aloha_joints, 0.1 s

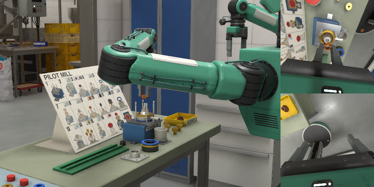R joints 123 60 -86 118 122 -110 64, 417 -284 304, 0 0 -100, 0 -100 0, 110. L joints 107 58 -89 119 105 -99 -18, 480 264 178, 0 0 -100, -99 -17 0, 21. Torso joints 577. Camera -549 1366 440, 68 -71 -17, -72 -69 0
[1.865, 1.009, -1.550, 2.074, 1.841, -1.729, -0.312, 0.19, 2.151, 1.050, -1.496, 2.065, 2.124, -1.921, 1.126, 1.00, 0.577]

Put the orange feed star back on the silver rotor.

[1.846, 1.014, -1.556, 2.084, 1.822, -1.713, -0.311, 0.00, 2.151, 1.050, -1.496, 2.065, 2.124, -1.921, 1.126, 1.00, 0.577]
